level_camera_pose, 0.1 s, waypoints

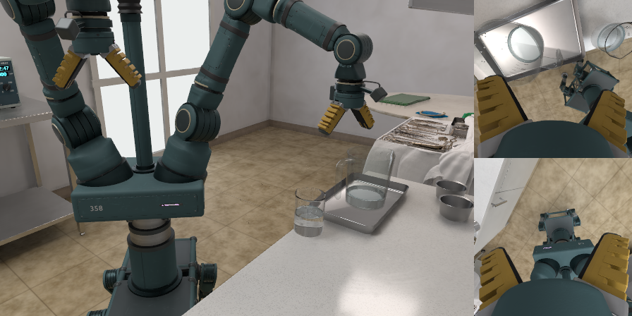R -250 105 661, 0 100 0, -100 0 -9, 87. L 270 246 864, 1 100 0, -92 1 -38, 87. Camera 459, 0 34 94, 100 0 0
R437526415500600500400500491087 L567561466501600500408501462087

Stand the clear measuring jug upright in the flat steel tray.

L565554467502600500408502462087
